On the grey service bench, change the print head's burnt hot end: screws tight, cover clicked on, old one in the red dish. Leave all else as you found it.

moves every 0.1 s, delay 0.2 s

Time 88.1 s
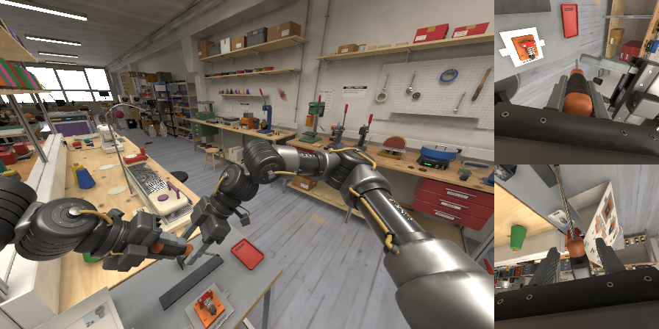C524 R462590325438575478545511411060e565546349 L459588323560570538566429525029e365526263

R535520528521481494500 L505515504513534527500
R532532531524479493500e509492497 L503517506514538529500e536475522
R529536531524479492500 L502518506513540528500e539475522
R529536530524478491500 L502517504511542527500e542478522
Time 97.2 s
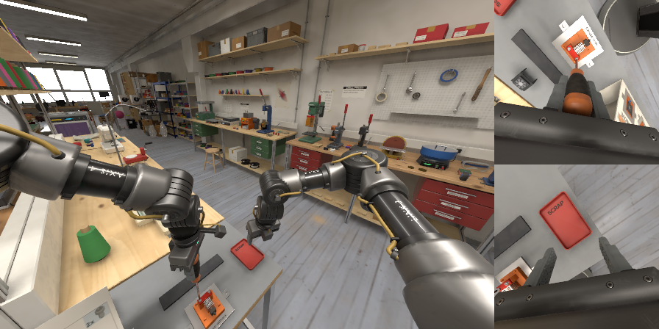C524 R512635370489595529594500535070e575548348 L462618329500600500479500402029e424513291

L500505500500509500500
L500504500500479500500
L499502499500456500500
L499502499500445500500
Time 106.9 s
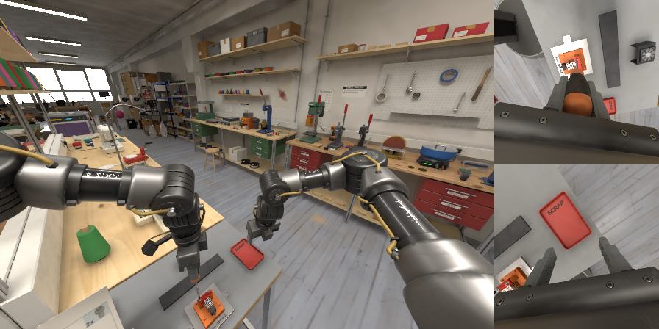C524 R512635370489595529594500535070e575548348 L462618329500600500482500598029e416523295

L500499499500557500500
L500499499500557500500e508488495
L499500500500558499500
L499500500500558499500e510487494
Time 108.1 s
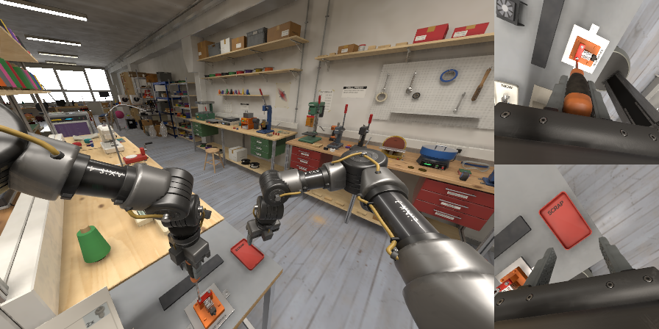C524 R512635370489595529594500535070e575548348 L461618329499600500574500433029e424513291

L500500500500558500500e499502501
L500500500500558500500e499502501
L500500501499557500500
L500500501499554500500e504497499
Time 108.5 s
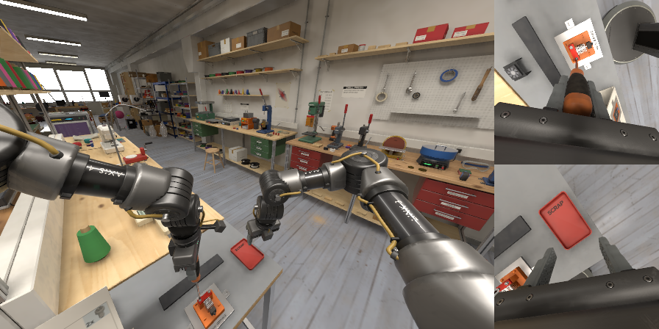C524 R512635370489595529594500535070e575548348 L461618329500600500499500400029e424513291

L500502500500534500500
L500505499500510500500e494508504
L500505499500479500500e488514506
L499502499500456500500
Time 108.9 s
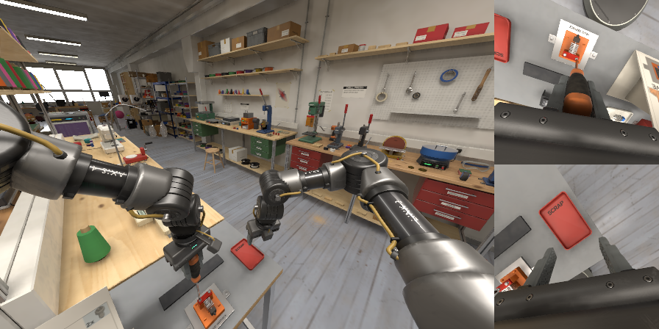C524 R512635370489595529594500535070e575548348 L462618329500600500438499422029e425512291

L499502499500445499500
L499502499500441499500
L500502499500441500500
L500502500500441500500
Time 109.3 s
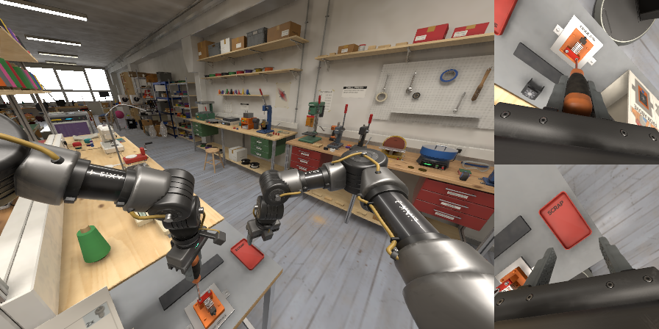C524 R512635370489595529594500535070e575548348 L462619329500600500478500402029e420517293

L500502500500442500500
L500502500500441500500e493512504
L500502499500441500500
L500502499500442499500e495508502
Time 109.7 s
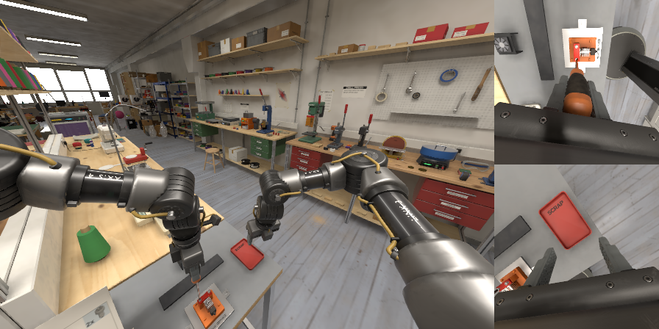C524 R511635370489595529594500535070e575548348 L462619329499600500558500418029e417523295

L500502500500441500500
L500502500500441500500
L500502500500441500500
L500502500500441500500e496508502
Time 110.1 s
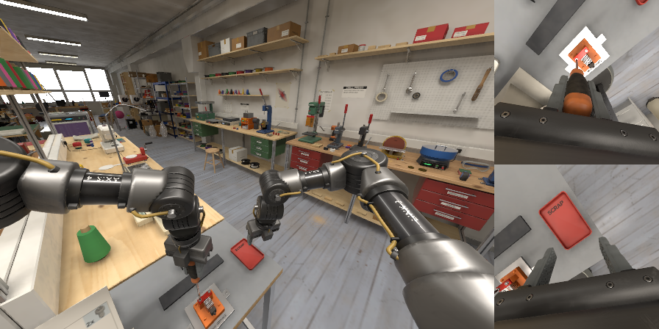C524 R512635370489595529594500535070e575548348 L462619329500600500599500487029e415526296

L500502500500441500500e500500500
L500502500500442500500
L500502500500442500500e501500500
L500502500500441500500
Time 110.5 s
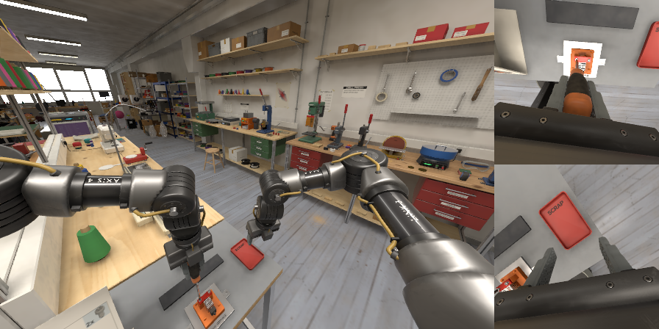C524 R512635370489595529594500535070e575548348 L462619329500600500576500565029e414529297

L500502500500441500500e501499500
L499502500500441500500e501499500
L499502500499442500500e500502501
L499502500500442500500e501501501
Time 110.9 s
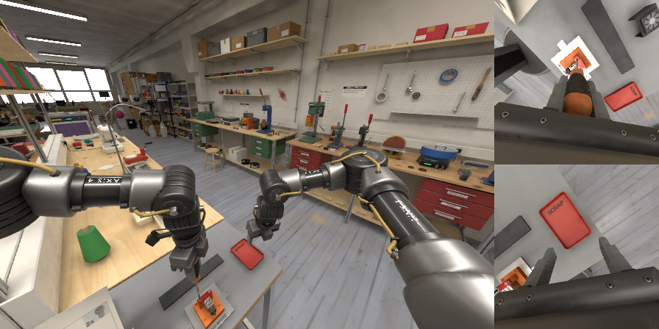C524 R512635370489595529594500535070e575548348 L462619329500600500503500600029e414529297

L499502500500442500500
L499502500500445500500e502498500
L499502500499465500500
L500502500499485500500
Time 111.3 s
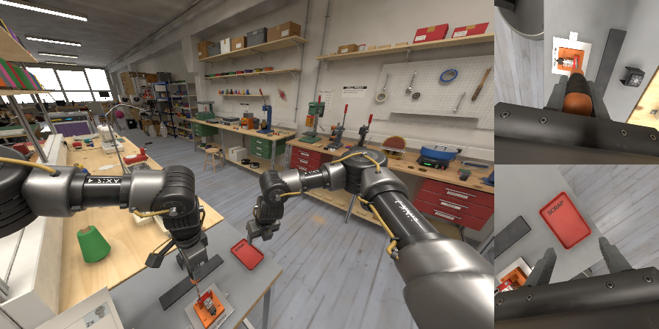C524 R511635370489595529594500535070e575548348 L462619329500600500429500570029e413530297

hold
hold
L500502499500500500500
hold
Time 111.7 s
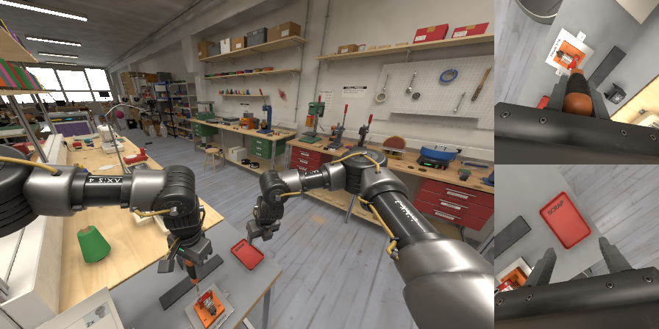C524 R512635370489595529594500535070e575548348 L462619329500600500410500545029e414529297

hold
L499498500
L500494500499504500500
L500494500500523500500e504489496
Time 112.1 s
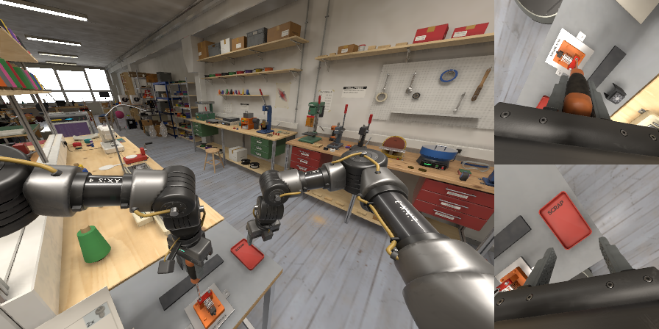C524 R512635370489595529594500535070e575548348 L462619329500600500411500545029e414529297

L500497499500544500500e506487496
L500499498500555500500
L501499499500557500500
L500500500500558500500e507487496
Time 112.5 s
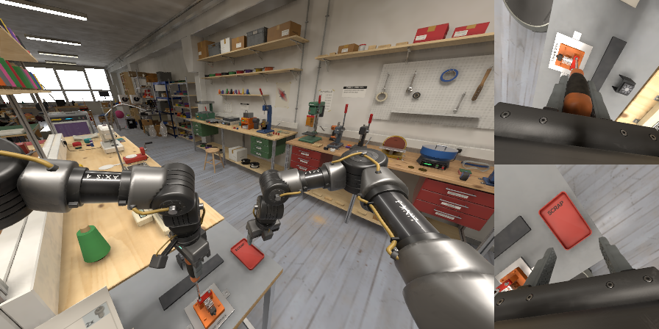C524 R512635370489595528594500535070e576548347 L462617329500600500429500571029e415525295

L500500500500558500500
L500500499500557500500
L500499499500558500500e508487495
L499499499500558500500
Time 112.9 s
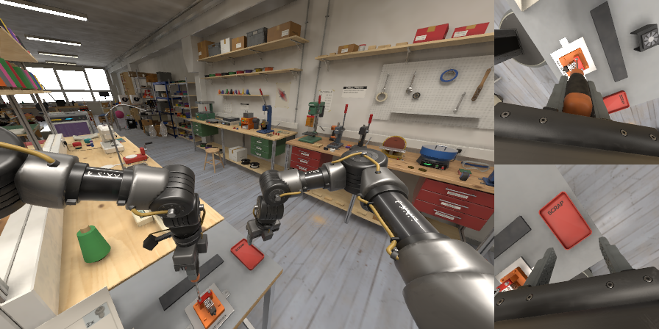C524 R512635370489595529594500535070e575548348 L462618329500600500493500600029e418521294

L500499499500557500500
L500500500500558499500e510488495
L500500500500558499500
L499499500500558500500e506493497
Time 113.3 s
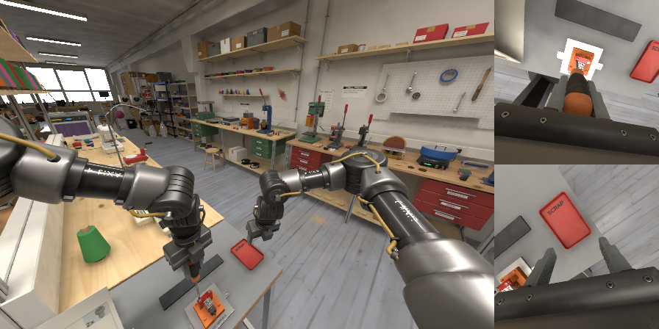C524 R512635370489595529594500535070e575548348 L462618329499600500576501565029e421516292

L500499499500558500500
L499500499500557500500e501499499
L499500500500557500500e500500500
L499500500500557500500e499501500
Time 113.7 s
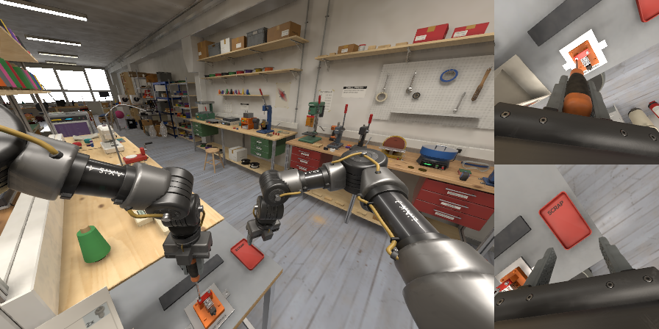C524 R512635370489595529594500535070e575548348 L462618329500600500599500488029e424513291

L500500500500558500500e500500500
L500500500500557500500e498502501
L500500500500558500500
L500500500499558500500e500501500
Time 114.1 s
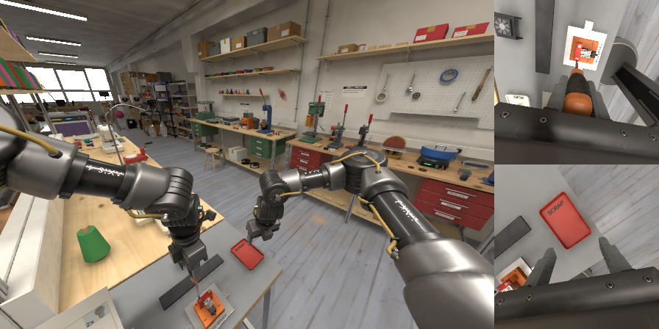C524 R512635370489595529594500535070e576548348 L461618329500600500567500425029e424512290

L500500500499558500500
L500500501500557500500e498502501
L500500501500554500500
L500503500500535500500
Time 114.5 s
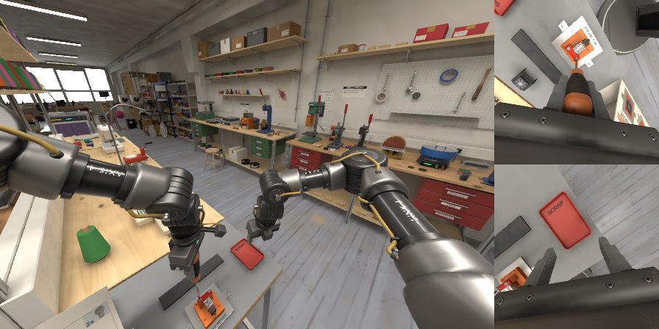C524 R512635370489595529594500535070e575548348 L461618329500600500479500402029e424512291

L500505499500510500500
L500504499500479500500
L499502499500456500500
L499502499500445499500
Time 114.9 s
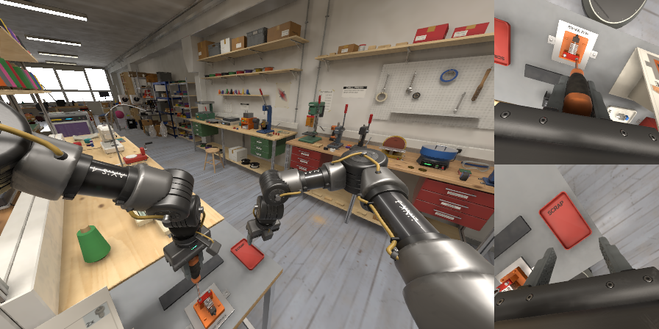C524 R512635370489595529594500535070e575548348 L462619329500600500435500424029e425513291

L499502499500442499500
L500502500500441500500
L500502500499442500500
L500502499500442500500e492511504
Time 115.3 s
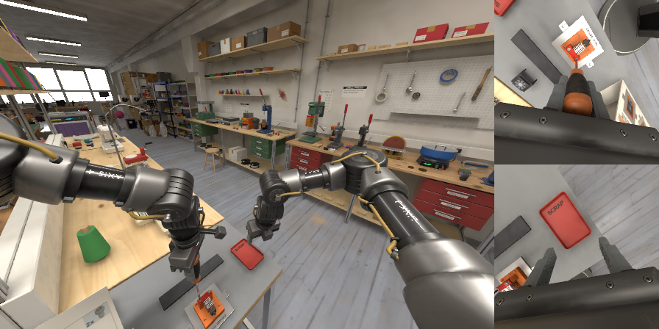C524 R512635370489595529594500535070e575548348 L462619329500600500500500400029e420517293

L500502499500441500500
L500502499500442500500
L500502500500441499500
L500502500500441499500e494511503
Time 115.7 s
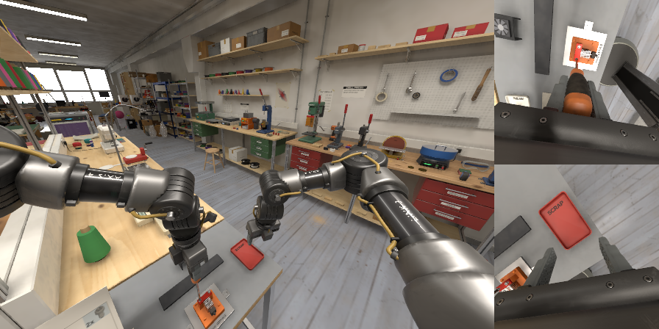C524 R511635370489595529594500535070e575548348 L462619329499600500573501432029e417522294

L500502500500441500500
L500502500500442500500e496508502
L500502500500441500500
L500502500500442500500
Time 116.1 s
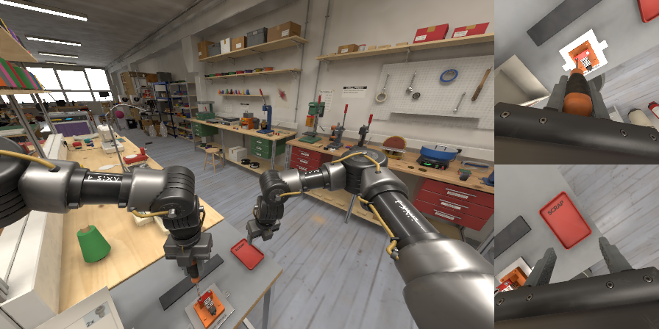C524 R512635370489595529594500535070e576548348 L462619329500600500600500498029e415526296

L500502500500441500500e499505502
L499502500500442500500
L500502500500442500500e501500500
L500502500500442500500e501499500
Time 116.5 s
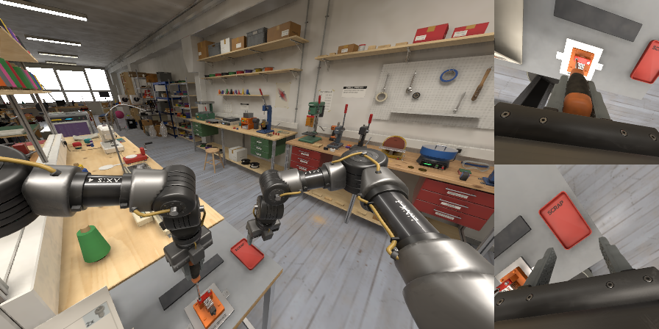C524 R512635370489595529594500535070e575548348 L462619329499600500569500572029e414529297

L500502500499441500500e500500500
L499502500500442500500e500500500
L499502500500441500500
L499502500500441500500e500500500
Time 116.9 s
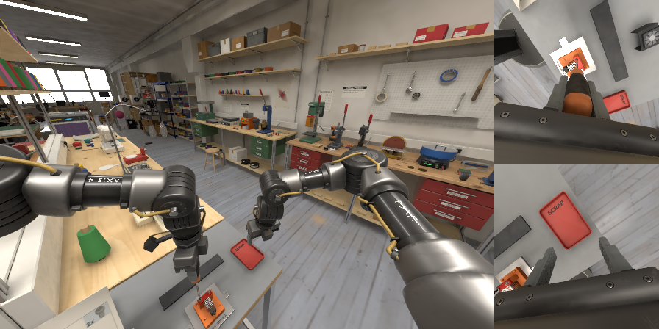C524 R511635370489595529594500535070e575548348 L462619329500600500484500599029e414529297

L499502500499445500500
L499502500499464500500
hold
hold
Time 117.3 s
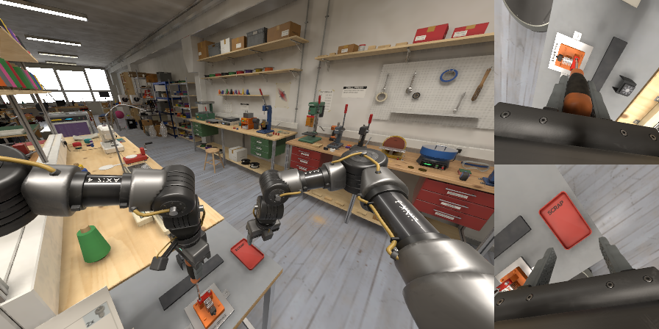C524 R512635370489595529594500535070e575548348 L462619329500600500417500556029e414529297

hold
L500498499e502495499
L500494499500503500500
L500494499500523500500
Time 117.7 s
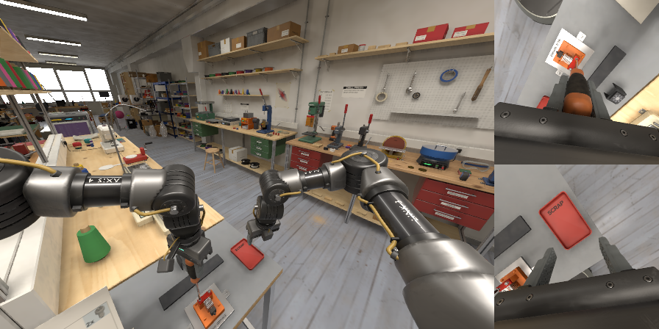C524 R512635370489595529594500535070e575548348 L462619329500600500411500545029e413530297

L501497499500544500500
L500499499500555500500e507489497
L500499500500557500500
L500500500500558500500e508487496
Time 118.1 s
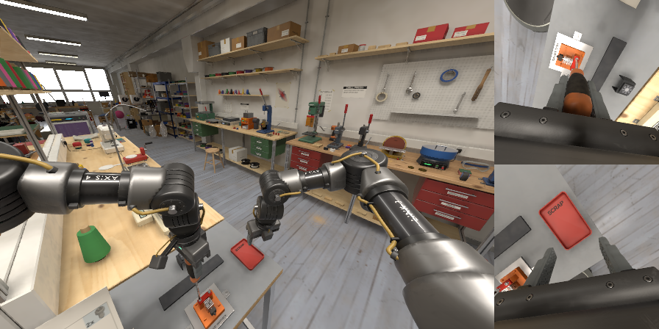C524 R512635370489595529594500535070e575548348 L462618329500600500422500563029e414527296

L500500500500557500500
L500499499500557500500
L500499499500557500500e507487495
L500500499500557500500
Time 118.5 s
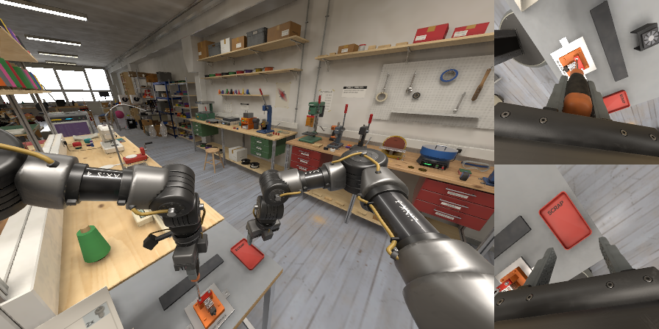C524 R512635370489595529594500535070e575548348 L462618329500600500504500600029e417522294

L500500499500557500500
L500500500500558499500e508487495
L499499500500557499500
L499499500500558500500
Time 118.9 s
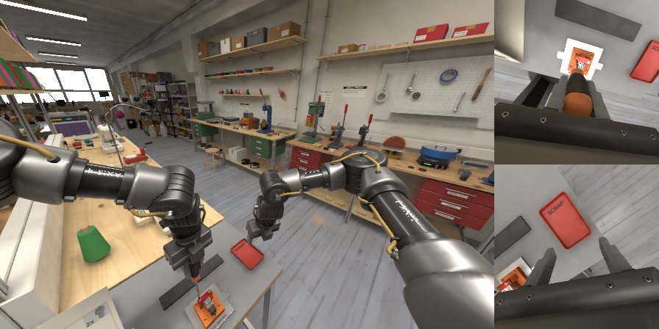C524 R512635370489595529594500535070e575548348 L462618329499600500576501565029e420517293

L500500499500558500500
L500500500500558500500e503496498
L499499500500558500500e499501500
L499500500500557500500
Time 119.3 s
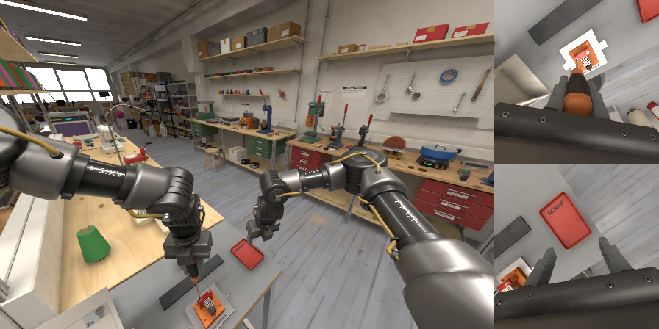C524 R512635370489595529594500535070e575548348 L462618329500600500599500489029e424513291

L500500500500557499500e498501500
L500500500500557500500
L500500500500557500500e498502501
L500499500500558500500
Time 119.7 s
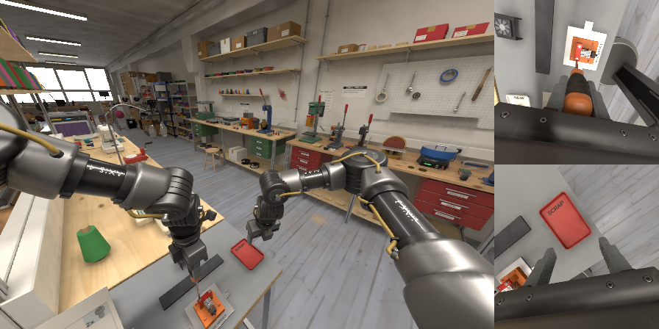C524 R512635370489595529594500535070e576548348 L462618329500600500558500419029e424512290

L500499500499558500500e498502501
L499500500500557500500
L500501500500554500500e498503501
L500503500500535500500
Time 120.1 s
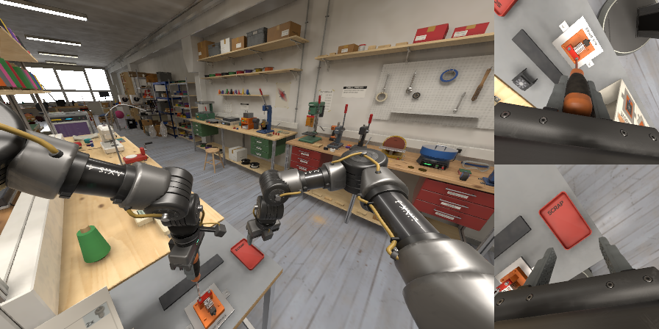C524 R512635370489595529594500535070e575548348 L462618329500600500480500402029e424512290

L500505500500510500500
L500504500500480500500
L500502499500456500500
L499502499500444500500
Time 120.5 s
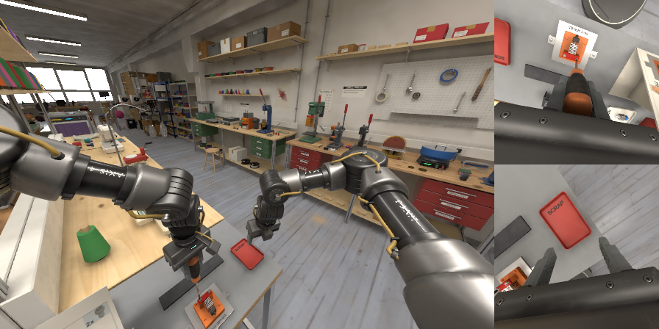C524 R512635370489595529594500535070e575548348 L462619329500600500435500424029e424513291

L499502499500442499500
L499502499500441499500
L500502500500441500500
L500502500499441500500
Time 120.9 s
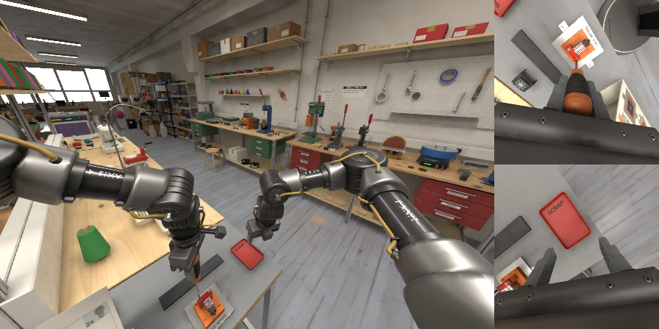C524 R511635370489595529594500535070e575548348 L461619329500600500499500400029e420518293

L500502500500441500500e493512504
L500502499500441500500
L500502499500441500500
L500502499500441500500e496508503
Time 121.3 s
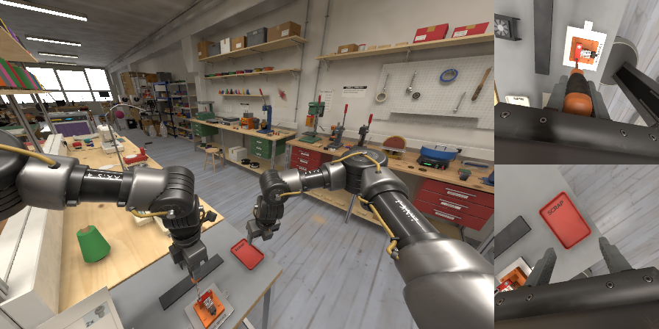C524 R512635370489595529594500535070e575548348 L462619329499600500573500432029e417523295

L500502500500441500500
L500502500500441500500
L500502500500442500500
L499502500500442499500e498502500
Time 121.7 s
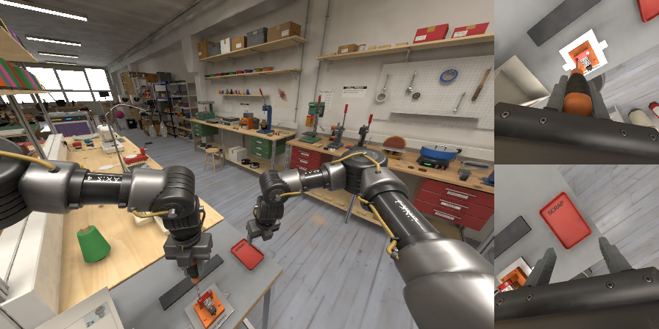C524 R512635370489595529594500535070e575548348 L462619329500600500600500498029e415527296

L499502500500441500500
L500502500500442500500e501500500
L500502500500442500500e502501501
L500502500500441500500e501501501
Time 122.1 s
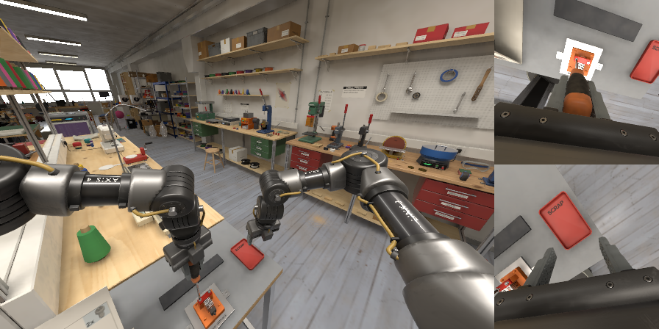C524 R512635370489595529594500535070e575548348 L462619329500600500561500579029e414529297

L500502500499442500500e500500500
L500502500499442500500
L499502500500441500500e501500500
L499502500500442500500
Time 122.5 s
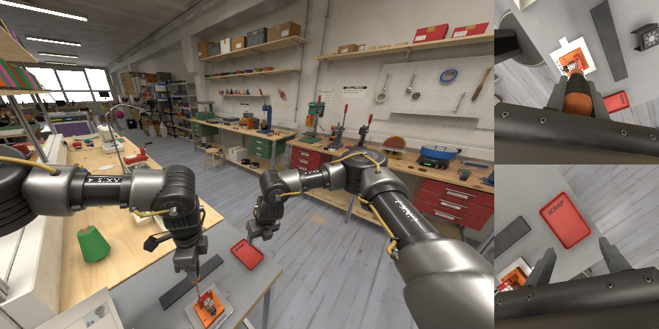C524 R512635370489595529594500535070e575548348 L462619329500600500483500599029e414529297

L499502500500445500500e498504501
L500502500500464500500
hold
L500502500500497500500
